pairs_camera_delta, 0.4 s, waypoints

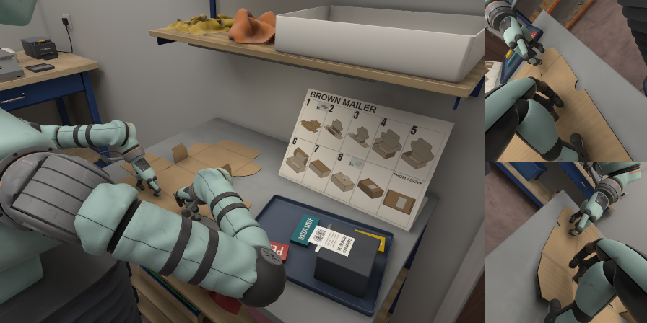R -158 146 915, -9 78 62, -65 -51 56, 33, tips 12 7 92, 13 69 91, 5 37 63. L -290 101 1015, 1 85 53, -83 -30 48, 28, tips 13 -11 91, 13 -66 91, 5 -36 62. Base. Camera 1415, -1 -85 -52

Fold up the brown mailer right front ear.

R: position x=-8 y=-17 z=-2 rotation rx=-6.4 ry=+2.8 rz=-4.7 grip=-15 thumb thumb_x=+1 thumb_y=+5 thumb_z=-2 index index_x=+0 index_y=+0 index_z=+0 middle middle_x=+0 middle_y=+0 middle_z=+0 | L: position x=+0 y=+9 z=+5 rotation rx=-0.5 ry=+0.1 rz=+0.0 grip=+1 thumb thumb_x=-1 thumb_y=+0 thumb_z=+0 index index_x=-1 index_y=-1 index_z=+2 middle middle_x=+0 middle_y=+0 middle_z=+0 | base forward=+0 left=+0 turn_left=+0.0
